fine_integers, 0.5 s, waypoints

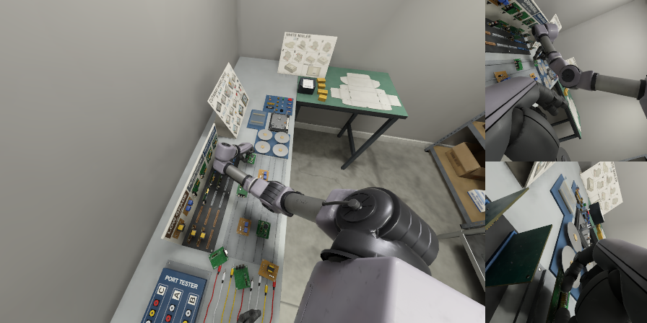R 450 -521 38, -47 -18 -87, 17 -98 11, 11, tips 16 27 109, 22 61 110, 5 44 64, -12 42 57, -28 40 52. L 66 53 235, -60 -77 22, -75 64 19, 96, tips 15 12 123, 26 -105 124, 5 -106 125, -16 -106 122, -40 -102 103. Base. Head -57 57. Camera 198 -59 805, 29 -46 -84, -84 -54 0
44966,-52112,3832,28918,2090,-7451,1095,1578,2659,10897,2209,6068,11046,500,4439,6382,-1164,4169,5713,-2761,3964,5199,6555,5306,23479,7183,-11720,5980,9600,1506,1199,12308,2592,-10543,12443,500,-10620,12530,-1612,-10637,12167,-3973,-10205,10317,0,0,0,-9993,9986

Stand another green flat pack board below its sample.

45611,-50464,8350,29905,2214,-4834,0,1585,3204,10732,2116,5521,10787,500,4441,6372,-1147,4147,5689,-2740,3972,5195,6548,5311,23481,7184,-11718,5980,9600,1500,1195,12310,2592,-10540,12445,500,-10616,12531,-1612,-10640,12166,-3972,-10202,10319,-12,11,0,-9988,9986
